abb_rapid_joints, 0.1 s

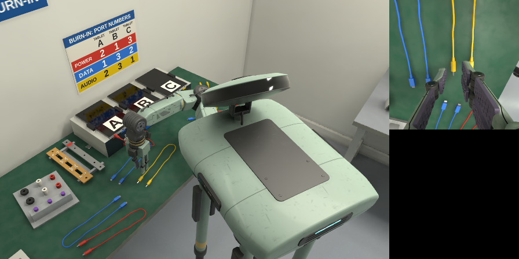R joints 21 98 -70 130 110 -98 -14, 461 249 79, -2 2 -100, -81 -59 0, 27. Torso joints 594. Base. Camera -450 467 1125, 66 -34 -67, -45 -89 1
MoveAbsJ [20.9,98.3,-70.4,130.3,109.8,-97.9,-13.6], vmax, fine, tool0;
g_MoveTo 26.6;
Set_torso [593.8];
Set_base [0.0,0.0,0.0];

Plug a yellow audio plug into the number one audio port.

MoveAbsJ [21.0,98.1,-70.6,130.4,109.5,-97.9,-13.8], vmax, fine, tool0;
